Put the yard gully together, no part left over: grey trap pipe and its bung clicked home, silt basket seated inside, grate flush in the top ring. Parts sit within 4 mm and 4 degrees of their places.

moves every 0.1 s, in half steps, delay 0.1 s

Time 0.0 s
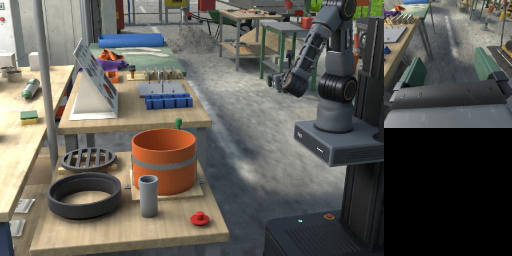C519 R587600686493508599598485509094e633531671

hold
B502500503
B509500510
B519500520
B529501531
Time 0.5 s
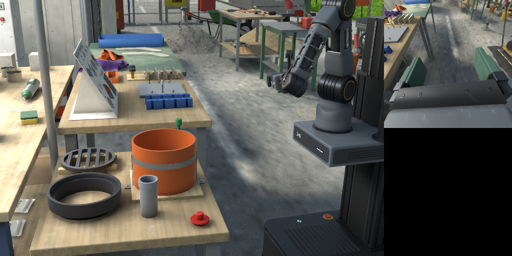C519 R583600684490508599598485511094e630531670

B537501541
B545502549
B552503556
B559503563
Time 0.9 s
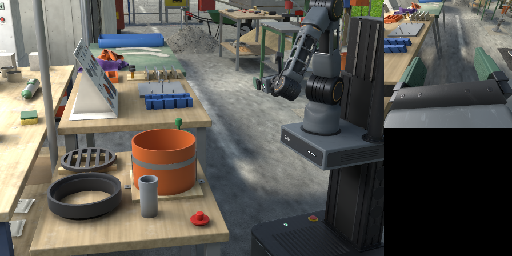C519 R567600668477508597596485524094e615531661

R500500497 B564504567
B568504571
B571505576
B572505576
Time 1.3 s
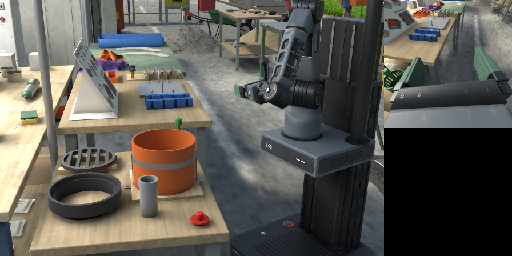C519 R545600640457508590589485543094e594531643

B572505577
B571505575
B570505574
B566505569
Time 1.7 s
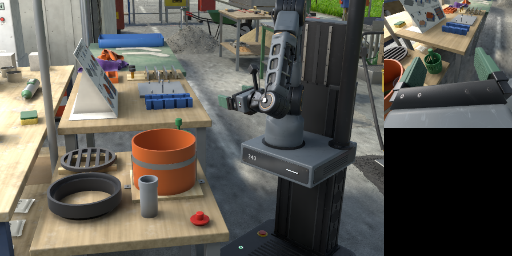C519 R529600607438508578577484562094e576531620

B561504563
B556504557
B548503549
B541502542
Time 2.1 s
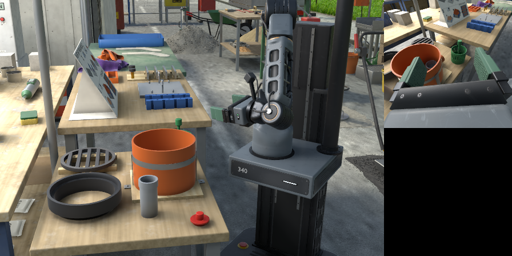C519 R522600578426508566565485574094e566531600

B531502532
B522501523
R500500503 B513501513
hold
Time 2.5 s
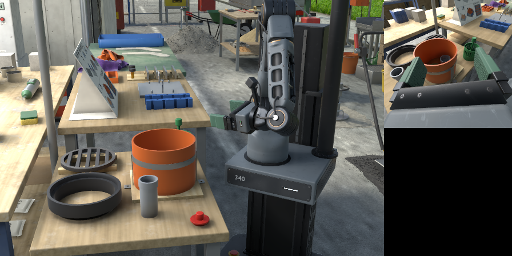C519 R521600566421508561560485579094e562531590

hold
R500498503
hold
hold
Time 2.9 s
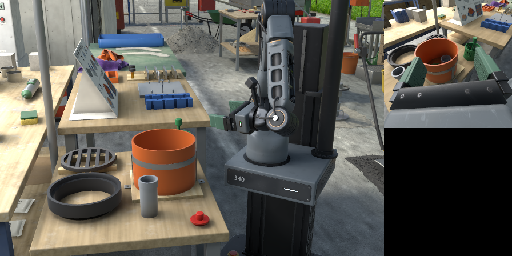C519 R520600566421508561560485579094e562531590

R481502492498500499486 B500500500
R461504482495500494500
R436510470484498484500
R420516464473498472500
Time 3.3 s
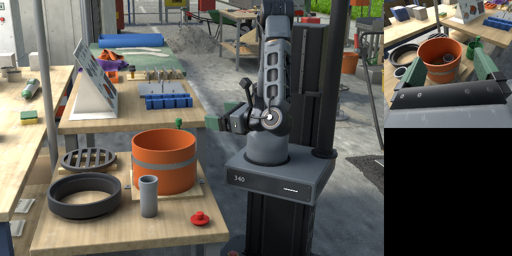C519 R513601562422515560559485580083e561531590

R417520462465496463500
R424522462459496457500
R431524462457496453500
R434526461457498450500
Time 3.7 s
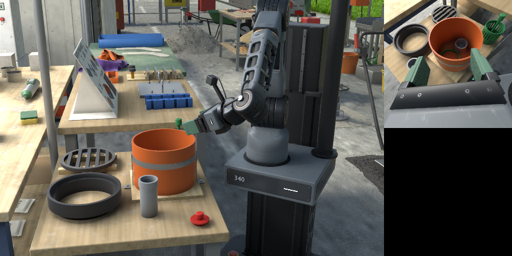C519 R497605554431552550554490584080e559531593

R437526461458498451500
R439528462458498451500
R439532462460498450500
R441536462460500450500
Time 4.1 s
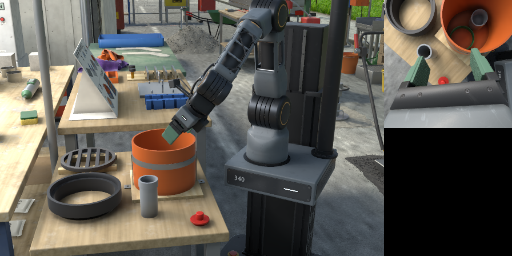C519 R484611547455584531551496586080e554532591

R444540461462500449500
R446544462462500449500
R448558466469500454500
R453570470473502462500
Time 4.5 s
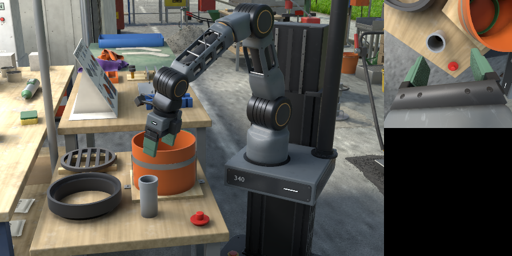C519 R473621539488599508551499586080e539536584

R470566479483502476500
R487550491492500490500
R498526496
R498510499
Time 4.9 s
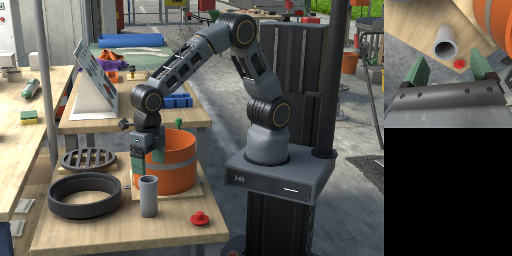C519 R469631536500600500551500586080e530541580

hold
hold
R498516496498500499500
R496534492
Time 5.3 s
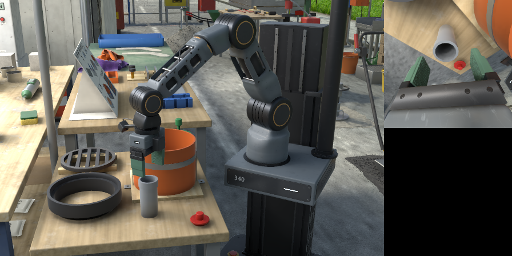C519 R468632536500600500551500586080e529542579

R496552492
R498558496500502500460
R500552500500502500460
R502536501500500500460
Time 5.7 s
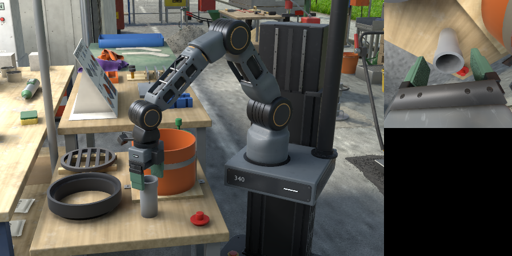C519 R468644535500600500552500585080e525545576

R502516501
R500504500500500500460
R500500500500500500460
R500500500500500500460
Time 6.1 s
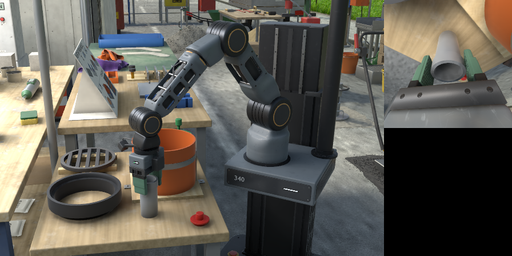C519 R468646535500600500552500586054e524546576

R500500500500500500490
R500500500500500500490
R500500500500500500490
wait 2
R500480500
R500458500
R500426500500504500500
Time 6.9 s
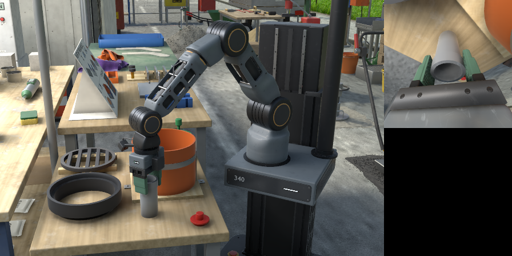C519 R468643535500600500552500586054e526545577

R499406502500510500500
R500392507500518500500
R502390514500526500500
R503392527500532500500
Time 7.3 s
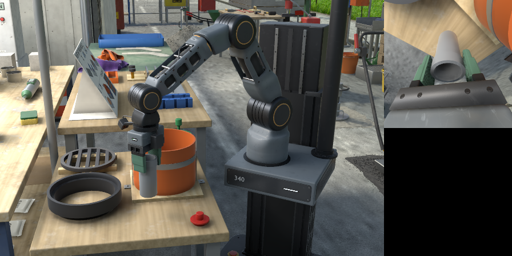C519 R468624536500600500559500580054e533539582

R504396539500536500500
R506404558500540500500
R508416572501540498500
R510436587501538498500
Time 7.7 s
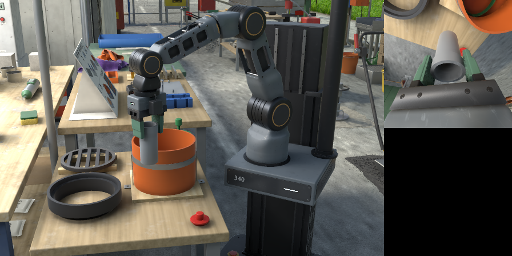C519 R469603546500600499579501562054e541534590

R512454598500538500500
R512470608500538500500
R514484610501538498500
R513502611501536498500
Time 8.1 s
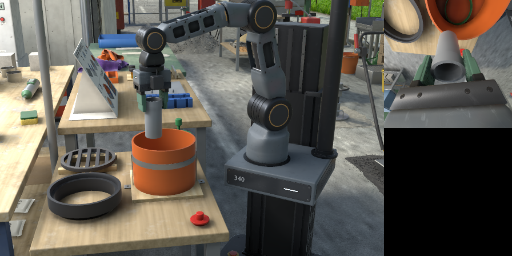C519 R471594566500600499592501538054e551531598

R513514611502532501500
R510526605502524501500
R510536595503516500500
R507546566501508498500
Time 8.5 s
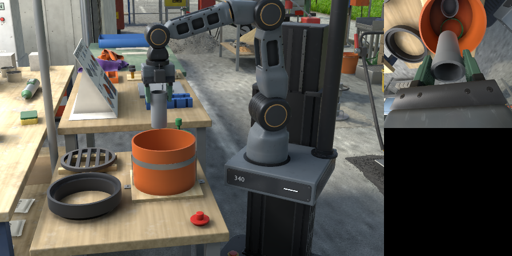C519 R473597588500600499598501518054e556530602

R504552537500504500500
R500566514
R499580504
R500588500
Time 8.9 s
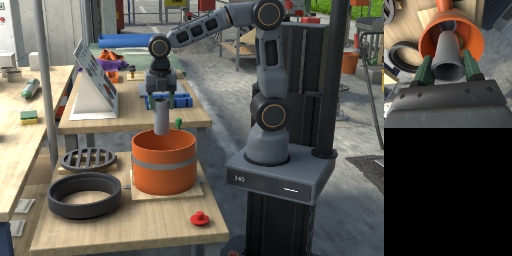C519 R474609596500600499599500515054e553531602

R501586498
R500570500
R500550500
R500526500
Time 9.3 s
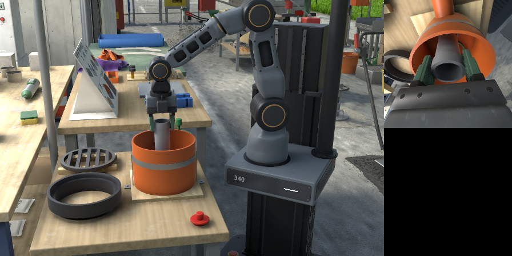C519 R474625596500600499599500515054e546532602

hold
hold
hold
R499510504
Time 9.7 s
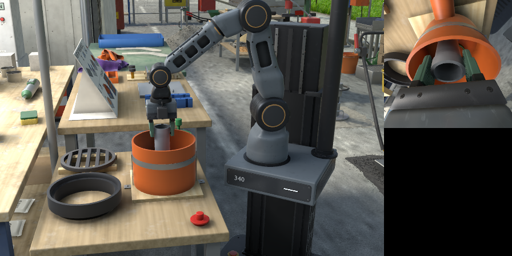C519 R474627596500600499599500515054e546532602

R498524506
R499532504
R499530502
R500526500
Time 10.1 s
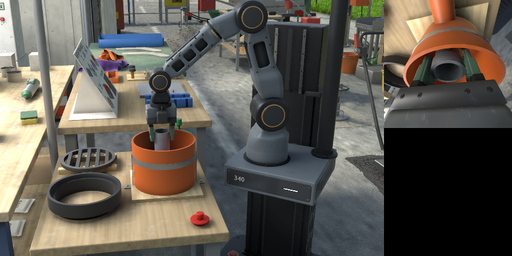C519 R474633597500600499599500515054e542533602

R500526500
R500524500
R500522500
R500524500
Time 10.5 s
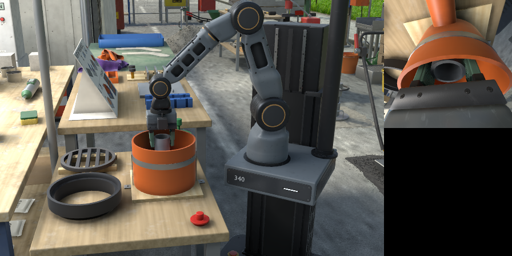C519 R474637597500600499599500515054e540534601

R500530500
R500532500
hold
hold
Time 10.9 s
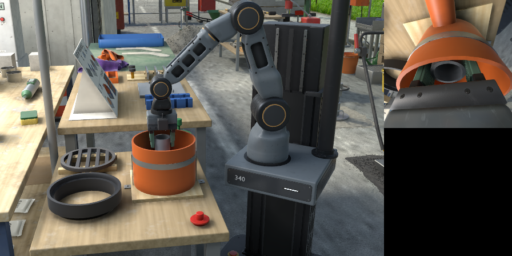C519 R474637597500600499599500514055e539534601

hold
R498518499
R498510499
R500502500
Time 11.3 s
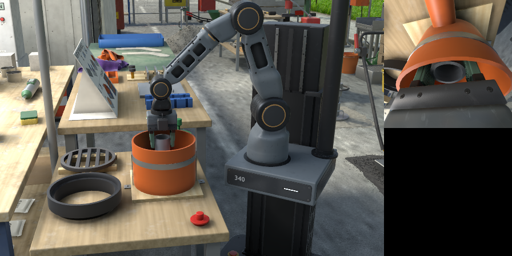C519 R474637597499600499599501514054e540534601

R500496500
hold
R500494500
hold
hold
R500500500500500500500
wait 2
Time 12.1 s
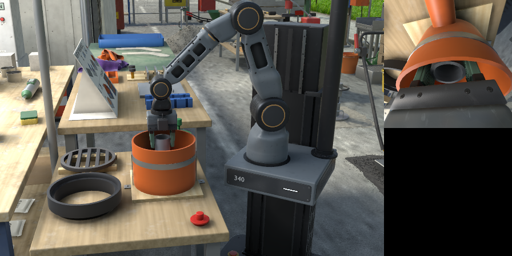C519 R474637597499600499599501514054e540534601

hold
R500500500500500500512
hold
hold
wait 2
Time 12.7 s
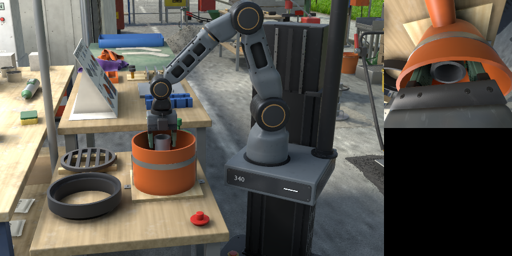C519 R474637597499600499599501514066e540534601

hold
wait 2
R500478500501498498500
R500456500
R500436500500498500500
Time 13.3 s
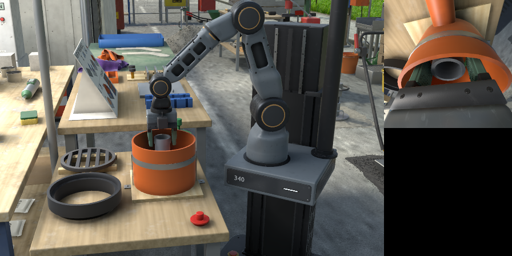C519 R474633597500600500599500515066e543533602

R501430496500498500478
R506440485
R512456469502496501500
R521470442506484502500
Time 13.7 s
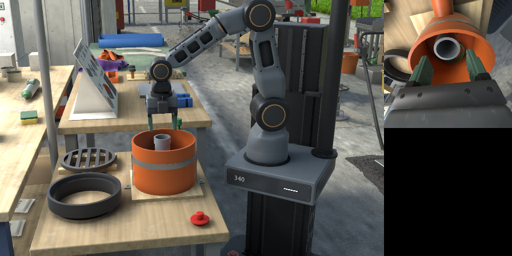C519 R475621593499600500599501517062e550531602

R531480417509470501500
R534490409512458504500
R534496414515448506500
R529500420516442509500
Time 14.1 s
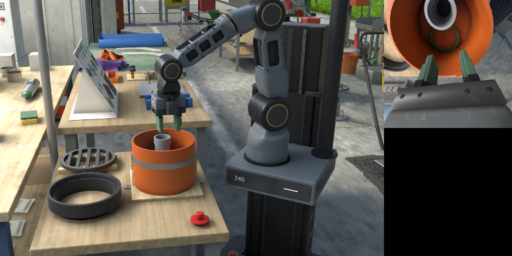C519 R482618576495600508590501543044e555531600

R527504423518442510500
R524508424515442510500
R524512424514442512500
R524514424511442515500
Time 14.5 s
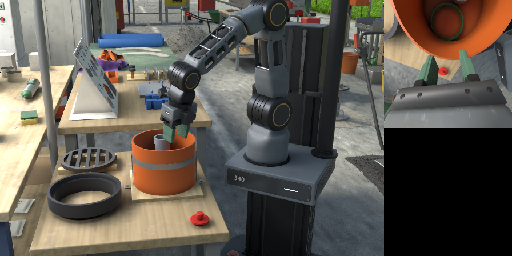C519 R488619560482597515564500577044e556531598

R524518424509442516500
R522522423507442517500
R522526423506442516500
R523532426505442518500
